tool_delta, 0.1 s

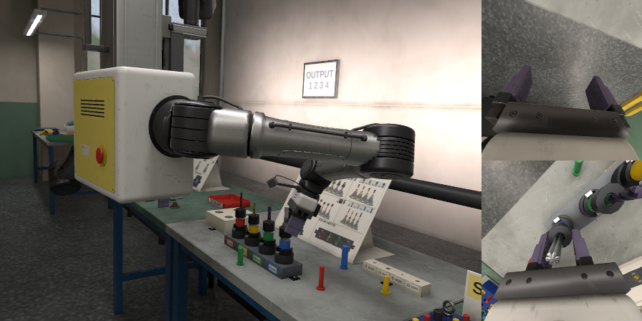R 152 328 1104, -38 93 -2, -6 0 100, 35. L -285 340 1413, 0 100 0, 62 0 -79, 94. Base. Camera 458, 0 13 99, 100 -4 0

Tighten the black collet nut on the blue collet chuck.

R501494501482500544488 L500500499500500500500 B500500500
